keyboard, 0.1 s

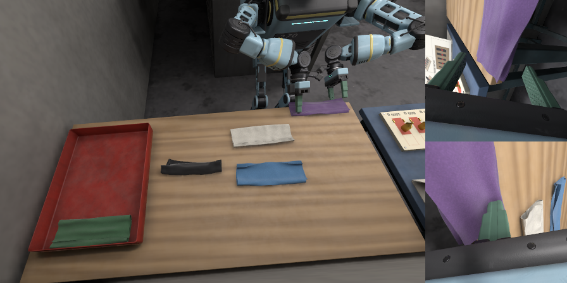R 362 729 587, 7 69 -72, 5 -72 -69, 0. L 563 737 658, 7 46 -88, -4 89 46, 84. Base. Camera 1597, -3 86 51, 100 4 0

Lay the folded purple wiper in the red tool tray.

L> f1 s1
